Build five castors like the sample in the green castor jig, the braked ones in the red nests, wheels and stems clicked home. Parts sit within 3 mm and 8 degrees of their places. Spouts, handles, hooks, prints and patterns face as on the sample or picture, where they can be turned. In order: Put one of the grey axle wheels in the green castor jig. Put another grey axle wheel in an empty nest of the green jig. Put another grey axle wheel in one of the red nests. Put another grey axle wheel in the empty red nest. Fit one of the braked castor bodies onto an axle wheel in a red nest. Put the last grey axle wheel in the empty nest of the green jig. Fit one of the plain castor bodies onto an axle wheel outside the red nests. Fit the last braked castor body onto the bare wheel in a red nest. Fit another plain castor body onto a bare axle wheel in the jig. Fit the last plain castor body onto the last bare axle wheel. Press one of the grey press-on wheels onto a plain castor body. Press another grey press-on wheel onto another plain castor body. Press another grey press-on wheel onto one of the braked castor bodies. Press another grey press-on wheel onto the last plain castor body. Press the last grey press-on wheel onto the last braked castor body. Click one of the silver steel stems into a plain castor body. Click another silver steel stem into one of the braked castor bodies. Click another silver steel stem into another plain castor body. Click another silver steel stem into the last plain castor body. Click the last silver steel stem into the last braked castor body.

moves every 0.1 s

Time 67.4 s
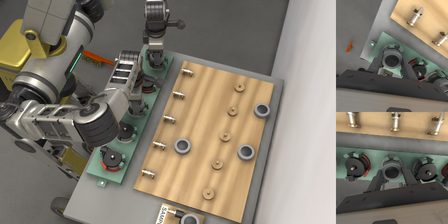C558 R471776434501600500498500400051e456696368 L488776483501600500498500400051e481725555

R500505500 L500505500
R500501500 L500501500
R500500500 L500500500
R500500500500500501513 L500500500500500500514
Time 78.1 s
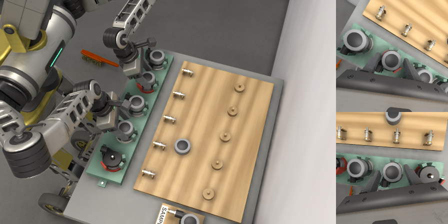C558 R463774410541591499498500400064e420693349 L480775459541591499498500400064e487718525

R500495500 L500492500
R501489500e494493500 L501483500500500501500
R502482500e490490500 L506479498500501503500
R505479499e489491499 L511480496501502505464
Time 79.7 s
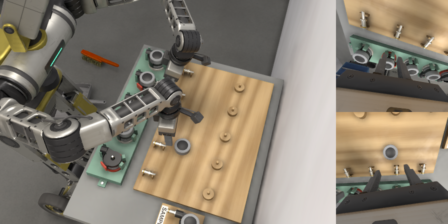C558 R499768402503600500482501402064e437701361 L496767453468594511473502404028e490721516

R520509495 L505501499503505516500e502498480
R520512495500501501500 L506502499502505515500e502496478
R516514496 L513507496501503509500e501497479
R510514498 L519512494
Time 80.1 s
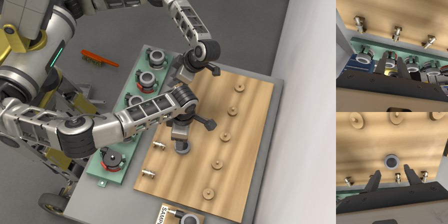C558 R507774400500600500480500402064e443707367 L500770452453587516467499406028e491720507

R505512499 L515514495
R502508500 L507512498
L502507500
hold
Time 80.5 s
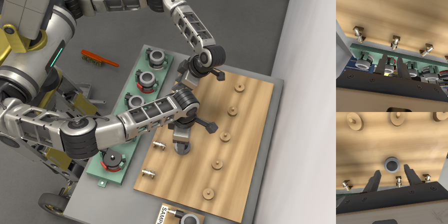C558 R508777400500600500480500402064e444710367 L503774451453587516467500406028e491723503

R500500500
hold
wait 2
R500507500 L500507499
R500513499 L500514499
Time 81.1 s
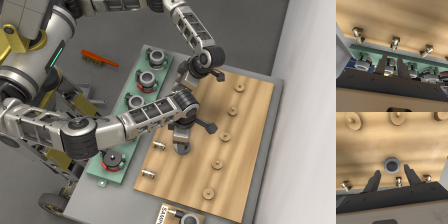C558 R508779400500600500480500402064e444710367 L503776451453587516467500405028e491723503

R500518499 L500519499501500501500
R500519500 L499519500
R500517500 L499516500
R500511500 L500511500
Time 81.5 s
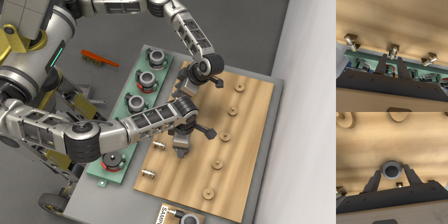C558 R508786399500600500480500402064e445714367 L503783451452586517467500406028e491727502

R500505500 L500505500
R500502500
R500500500
R500500500500500500474 L501500500500500500472
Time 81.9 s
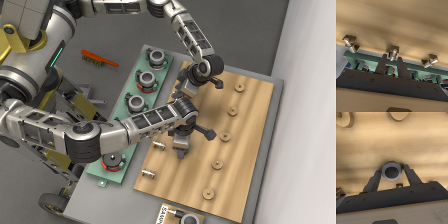C558 R508787400500600500480500402059e445715367 L503784451453586517467500405028e491728502

hold
L500500500
hold
R500498500 L500499500
R500491500 L500491500
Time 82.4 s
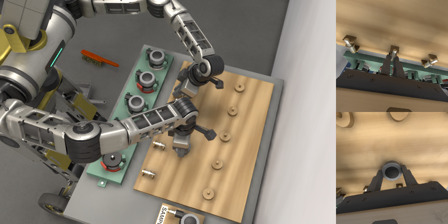C558 R508787399500600500480500402051e445715367 L503784451453586517467500406010e491728502

R499481500 L499480500
R496468499e494481499 L493467500e499481505
R490460497 L485461499e497472507
R475465493500498500500 L469470497e496473512
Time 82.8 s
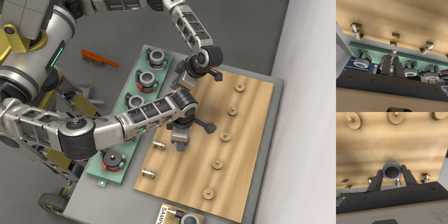C558 R506774399500600500480500402051e442707366 L500771450453587516467500406010e491720504

R461476490500496501500 L454485496500500500500e497483515
R453488487500495501500 L446494496e497490516
R449496487500495501500 L445498496
R448500486500495501500 L444500495
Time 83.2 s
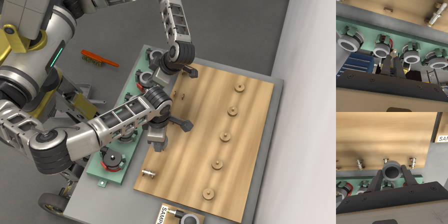C558 R487767394500600500487500401051e429700352 L478767449453587517467500406010e489715510

R448501486500495500500 L445501495
R449501486500494500500e462497473 L446503495
R451501487500493501500e463499477 L450508496
R457503489500495501500 L466518497
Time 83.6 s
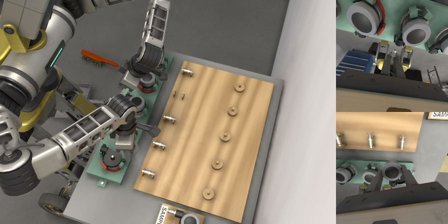C558 R465767388501600500496500400051e412699340 L455768448453587517467501406010e489714510

R466505491 L483527498
R478507494 L494525499
R488507497 L499517499
R495505499 L503508499
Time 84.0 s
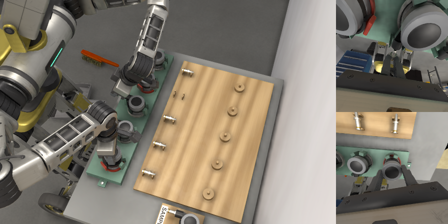C558 R454770386500600500498500400051e404702335 L451778447453587517467500406010e490719508

R498502500 L506502498
L509500497
L510500497
L507500498
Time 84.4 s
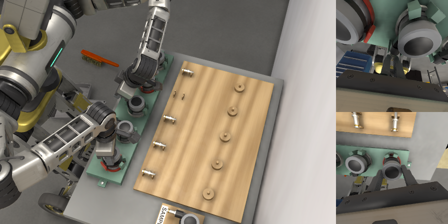C558 R453770386500600500498500400051e404702335 L454779446453587517467500406010e490719507

hold
hold
hold
R501504500 L502500499
R501508500 L505500498
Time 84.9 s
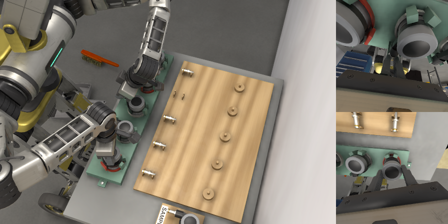C558 R454771386500600500498500400051e404702335 L455779446453587516467500406010e490720507

R501510500 L506500498
R500510501 L506500498500500499500
R499509501 L507500497499500498500
R500507500 L509500496499500497500
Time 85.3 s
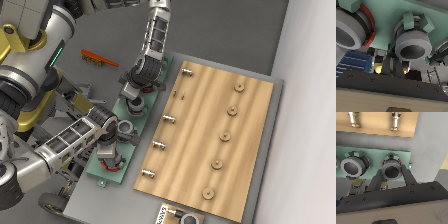C558 R454775386500600500498500400051e405704335 L457779445453587517467500406010e490720507

R500506499 L512500496
R501508499 L514501495498499496500
R501510499500499501500 L514501494
R501511499e503500501
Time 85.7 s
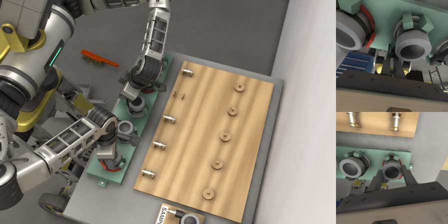C558 R454776386501600500498500400051e406704335 L457778445453587518465500406010e490720506

R500511499
hold
hold
R500506499 L506501497499498498500
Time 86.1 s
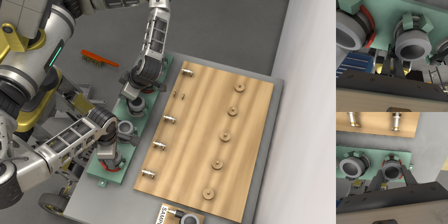C558 R454776386501600500498500400051e406703335 L457778445453587518465500406010e490720506

R500501499 L499501499500498500500
R500500499 L498500500500498500500
R500500500500500500514 L498500500500499500514
R500500500
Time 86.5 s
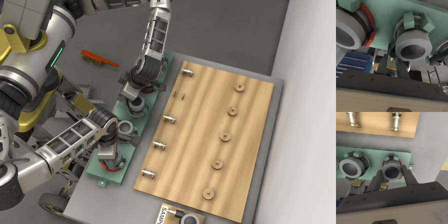C558 R454776386500600500498500400065e405703335 L456779445453587517467500406024e491720507

hold
hold
R500498500 L500499500
R500491500 L500494500
R501483500500501501500 L501487500
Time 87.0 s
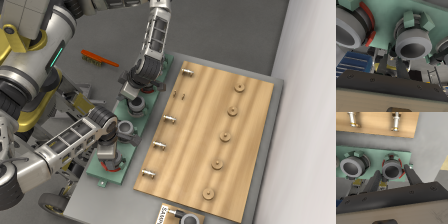C558 R454774386500600500498500400065e405703335 L456778445453587517467500406024e490720507

R507479498500502503500 L504479498
R513480495501503505464 L510474495500500500505
R517488494502505510500 L522481490
R519497493502508514500 L533491484
